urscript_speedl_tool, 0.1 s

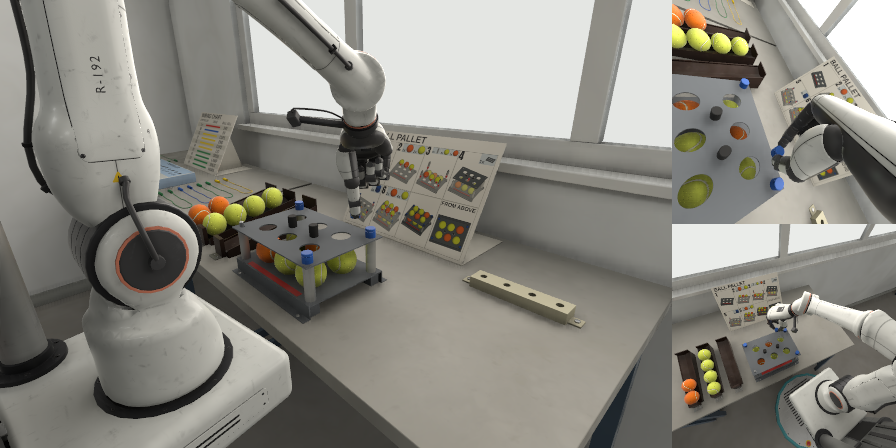R 31 272 792, 2 100 -1, 11 1 99, 6, tips 21 46 176, 22 84 178, 9 64 89, -14 60 79, -31 60 72. Base. Camera 436, -2 37 93, 100 4 0

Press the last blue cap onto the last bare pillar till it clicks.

speedl(in_tool([0.221, 0.030, -0.036, 0.00, -0.01, -0.56]), a=5)
rq_move(255)
set_thumb([0.000, 0.000, 0.000])
set_index([0.000, 0.000, 0.000])
set_middle([0.000, 0.000, 0.000])
set_ring([0.000, 0.000, 0.000])
set_little([0.000, 0.000, 0.000])
set_base([0.000, 0.000, 0.00])
